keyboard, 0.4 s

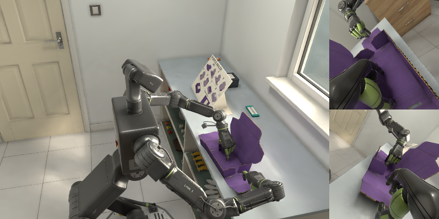R 414 1107 956, -10 94 31, -25 -33 91, 29, tips 16 17 106, 16 77 108, 6 44 74, -10 40 66, -22 39 60. L 347 1128 1205, 6 100 1, -32 1 95, 45, tips 16 -5 124, 15 -88 126, 6 -43 74, -10 -41 66, -21 -40 59. Base. Camera 1905, 1 56 83, 100 -1 0

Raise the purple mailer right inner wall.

R> a6 r45 w22 i9 j2 x2 L> x15
